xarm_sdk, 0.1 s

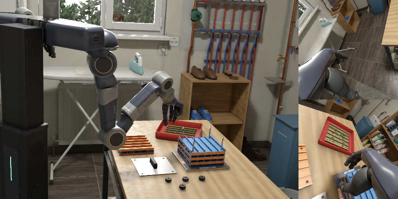R 425 -329 163, 1 -1 -100, 100 3 1, 43, tips 15 18 125, 24 76 126, 6 75 125, -10 40 65, -21 39 59. L 335 358 363, 0 0 -100, -100 0 0, 96, tips 15 12 123, 21 -106 124, 4 -106 125, -13 -107 122, -28 -104 102. Base. Camera -1060 -1127 746, 82 50 -28, 54 -84 6
right.set_servo_cartesian([424.7, -328.7, 163.3, 179.3, 0.4, 91.6])
right.set_gripper_position(378)
right.move_thumb(14.9, 17.8, 124.6)
right.move_index(24.2, 75.9, 125.8)
right.move_middle(6.5, 75.1, 125.5)
right.move_ring(-9.6, 40.0, 64.9)
right.move_little(-21.4, 38.9, 59.3)
left.set_servo_cartesian([335.4, 358.3, 363.3, 179.9, -0.1, -89.9])
left.set_gripper_position(850)
left.move_thumb(15.0, 12.0, 123.1)
left.move_index(21.1, -105.7, 124.2)
left.move_middle(4.0, -106.2, 125.3)
left.move_ring(-12.5, -106.9, 121.5)
left.move_little(-28.1, -104.4, 102.2)
base.move(0.0, 0.0, 0.0)

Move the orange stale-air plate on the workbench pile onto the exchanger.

right.set_servo_cartesian([408.0, -264.7, 141.5, 179.7, 0.0, 110.1])
right.move_thumb(14.8, 17.6, 124.8)
right.move_index(24.2, 76.3, 125.8)
right.move_ring(-9.6, 40.1, 65.8)
right.move_little(-21.1, 38.8, 59.4)
left.set_servo_cartesian([335.6, 358.1, 363.3, 179.9, -0.2, -90.0])
base.move(-0.1, -0.3, 0.0)
